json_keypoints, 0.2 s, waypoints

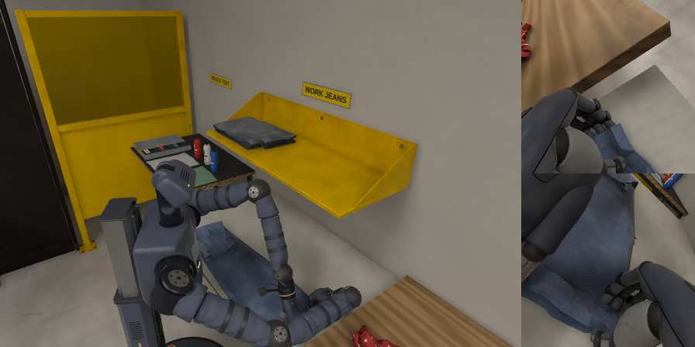R 569 -71 768, -5 10 -99, -47 88 12, 31, tips 15 24 125, 21 70 126, 4 71 125, -12 69 121, -28 72 109. L 435 -152 767, -15 2 -99, -47 88 9, 33, tips 15 -22 125, 21 -69 125, 4 -70 125, -13 -70 121, -28 -71 109. Base. Camera 237 -944 1832, 11 89 -45, 99 -11 1
{"right": {"points": [575.8, -83.7, 887.1, 581.4, -94.0, 765.0, 557.4, -48.9, 770.9], "thumb": [15.0, 23.7, 124.6], "index": [20.9, 69.8, 125.6], "middle": [4.0, 70.6, 125.2], "ring": [-12.5, 69.4, 121.3], "little": [-27.8, 71.5, 109.5]}, "left": {"points": [452.7, -154.1, 886.1, 422.9, -128.5, 769.7, 447.7, -175.2, 765.1], "thumb": [14.8, -21.7, 124.7], "index": [20.8, -69.5, 125.4], "middle": [4.4, -69.9, 125.0], "ring": [-12.5, -69.9, 121.4], "little": [-27.9, -71.4, 109.1]}, "base": [0.0, 0.0, 0.000]}

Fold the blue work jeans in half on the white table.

{"right": {"points": [575.9, -83.6, 883.7, 577.9, -87.9, 762.0, 558.5, -51.4, 767.6], "thumb": [15.0, 28.1, 124.5], "index": [20.9, 63.8, 125.6], "middle": [4.0, 65.6, 125.2], "ring": [-12.5, 65.4, 121.3], "little": [-27.8, 66.5, 109.5]}, "left": {"points": [452.3, -151.9, 882.7, 423.6, -128.9, 766.5, 443.7, -166.8, 762.0], "thumb": [14.8, -27.7, 124.7], "index": [20.8, -64.5, 125.4], "middle": [4.4, -65.9, 125.1], "ring": [-12.5, -64.9, 121.4], "little": [-27.9, -66.4, 109.1]}}
